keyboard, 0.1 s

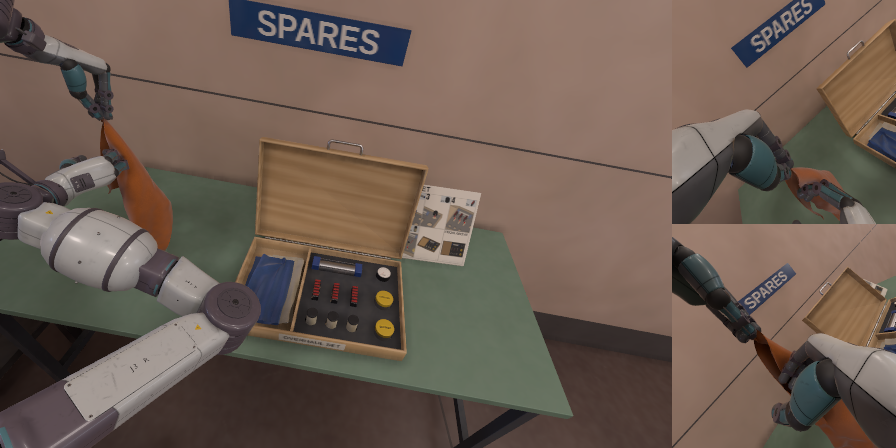R -550 500 706, -44 26 86, 89 -1 46, 35, tips 21 31 154, 30 86 154, 6 86 154. L -508 381 728, -1 100 0, -36 0 -93, 0, tips 21 -54 152, 31 -66 156, 7 -52 149. Base. Camera 928, 9 67 74, 99 -13 0

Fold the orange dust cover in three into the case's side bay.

R> a1 f8 e1 x12 thumb 1 8 -2 index 0 -6 -1 middle 0 -3 -1
